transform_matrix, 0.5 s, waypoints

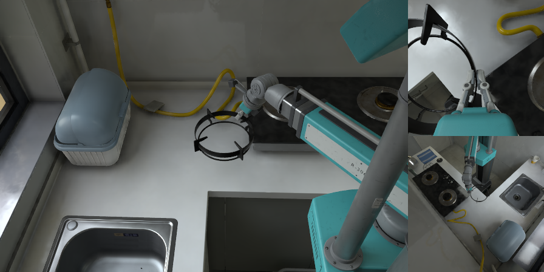R 500 410 196, 24 38 -89, 82 -57 -2, 3. Camera -468 444 1106, 69 7 -72, 6 -100 -4
matrix: 0.517 0.822 0.240 0.500 0.728 -0.570 0.380 0.410 0.449 -0.022 -0.893 0.196; gripper: 0.003

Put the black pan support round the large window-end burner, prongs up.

matrix: 0.751 0.556 0.356 0.618 0.486 -0.831 0.270 0.245 0.446 -0.030 -0.894 0.196; gripper: 0.000
